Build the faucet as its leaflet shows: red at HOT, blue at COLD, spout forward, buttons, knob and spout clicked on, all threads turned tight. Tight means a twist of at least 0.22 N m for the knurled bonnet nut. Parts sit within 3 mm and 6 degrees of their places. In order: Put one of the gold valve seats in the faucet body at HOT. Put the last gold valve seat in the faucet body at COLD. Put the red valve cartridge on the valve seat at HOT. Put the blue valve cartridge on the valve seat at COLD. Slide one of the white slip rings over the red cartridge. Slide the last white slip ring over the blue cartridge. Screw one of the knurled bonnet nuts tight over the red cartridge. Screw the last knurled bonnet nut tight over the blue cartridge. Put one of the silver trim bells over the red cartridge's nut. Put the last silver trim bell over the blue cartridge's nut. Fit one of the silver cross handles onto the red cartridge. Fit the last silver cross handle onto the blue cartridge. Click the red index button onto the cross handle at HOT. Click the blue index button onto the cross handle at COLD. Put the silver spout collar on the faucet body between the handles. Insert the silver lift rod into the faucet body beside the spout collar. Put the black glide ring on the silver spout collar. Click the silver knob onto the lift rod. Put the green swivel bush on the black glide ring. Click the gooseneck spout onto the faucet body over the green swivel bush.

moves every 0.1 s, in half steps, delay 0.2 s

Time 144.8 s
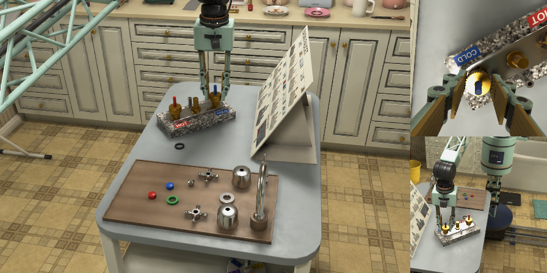C534 R508665565500600500401500513050e464537465

R500500500500464500500
R500500500500434500500
R500500500500418500500
R500500500500416500500
R500500500500414500500
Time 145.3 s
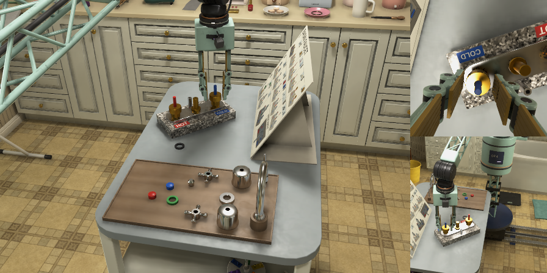C534 R508665565500600500402500482050e464537465

R500500500500414500500
R500500500500416500500
R500500500500416500500
R500500500500416500500
R500500500500416500500
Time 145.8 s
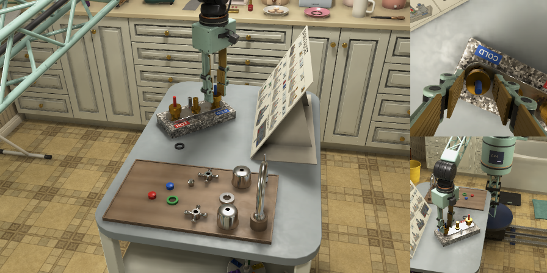C534 R508665565500600500442500418050e464536465

R500500500500416500500
R500500500500416500500
R500500500500416500500
R500502500500416500500
R500500500500416500500
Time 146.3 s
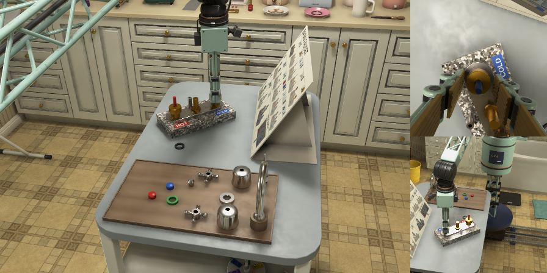C534 R508665565500600500515500401050e464536465

R500498500500416500500
R500500500500416500500
R500502500500416500500
R500500500500414500500
R500500500500416500500
